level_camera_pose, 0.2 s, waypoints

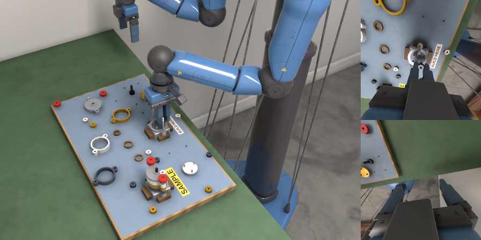R -190 854 1350, 0 100 0, -49 0 87, 94. L -54 914 954, 0 100 -1, 87 0 50, 15. Base. Camera 1004, 0 70 72, 100 0 0
R453714588500600500451500587094 L486728489500600499587500550015 B500500500

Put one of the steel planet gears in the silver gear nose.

L487731489500600499587500550000
